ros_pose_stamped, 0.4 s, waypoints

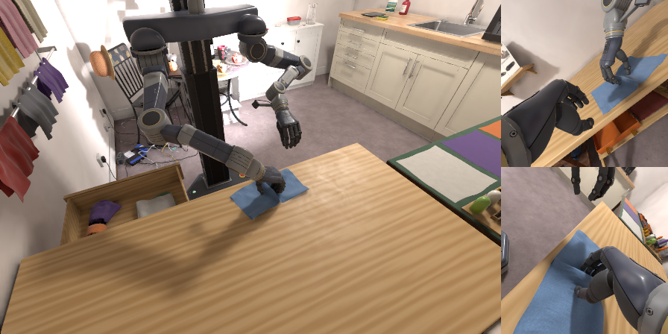R 559 36 795, 0 1 -100, -9 100 1, 35, tips 15 22 124, 21 71 125, 4 71 125, -13 70 122, -28 73 110. L 436 185 872, 42 -8 -91, -89 16 -42, 30, tips 14 -24 125, 21 -69 125, 4 -70 126, -13 -70 122, -28 -71 109. Base. Camera 1077 -261 1449, -68 30 -67, 43 90 -3
right_pose: {position: {x: 0.5595, y: 0.0364, z: 0.7954}, orientation: {x: -0.047, y: 0.999, z: 0.005, w: 0.001}}
right_gripper: {position: 0.0348}
right_thumb: {thumb_x: 0.0147, thumb_y: 0.0216, thumb_z: 0.1244}
right_index: {index_x: 0.0213, index_y: 0.0713, index_z: 0.1255}
right_middle: {middle_x: 0.0039, middle_y: 0.0714, middle_z: 0.1255}
right_ring: {ring_x: -0.0126, ring_y: 0.0703, ring_z: 0.1218}
right_little: {little_x: -0.0277, little_y: 0.0727, little_z: 0.1095}
left_pose: {position: {x: 0.4359, y: 0.1847, z: 0.8719}, orientation: {x: -0.624, y: 0.750, z: -0.167, w: 0.138}}
left_gripper: {position: 0.0298}
left_thumb: {thumb_x: 0.0144, thumb_y: -0.0245, thumb_z: 0.1245}
left_index: {index_x: 0.0210, index_y: -0.0690, index_z: 0.1254}
left_middle: {middle_x: 0.0038, middle_y: -0.0696, middle_z: 0.1256}
left_ring: {ring_x: -0.0127, ring_y: -0.0701, ring_z: 0.1219}
left_little: {little_x: -0.0278, little_y: -0.0713, little_z: 0.1094}
base: {forward: 0.0000, left: 0.0000, turn_left: 0.000}

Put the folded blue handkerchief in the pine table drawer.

right_pose: {position: {x: 0.5597, y: 0.0391, z: 0.7925}, orientation: {x: -0.047, y: 0.999, z: 0.008, w: 0.000}}
right_gripper: {position: 0.0180}
right_thumb: {thumb_x: 0.0158, thumb_y: 0.0351, thumb_z: 0.1223}
right_index: {index_x: 0.0203, index_y: 0.0645, index_z: 0.1243}
right_middle: {middle_x: 0.0039, middle_y: 0.0682, middle_z: 0.1245}
right_ring: {ring_x: -0.0126, ring_y: 0.0654, ring_z: 0.1218}
right_little: {little_x: -0.0277, little_y: 0.0677, little_z: 0.1095}
left_pose: {position: {x: 0.4364, y: 0.1848, z: 0.8715}, orientation: {x: -0.624, y: 0.751, z: -0.166, w: 0.138}}
left_gripper: {position: 0.0297}
left_thumb: {thumb_x: 0.0145, thumb_y: -0.0242, thumb_z: 0.1245}
left_index: {index_x: 0.0210, index_y: -0.0691, index_z: 0.1254}
left_middle: {middle_x: 0.0039, middle_y: -0.0696, middle_z: 0.1256}
left_ring: {ring_x: -0.0127, ring_y: -0.0702, ring_z: 0.1219}
left_little: {little_x: -0.0278, little_y: -0.0715, little_z: 0.1094}
base: {forward: 0.0001, left: 0.0000, turn_left: 0.000}
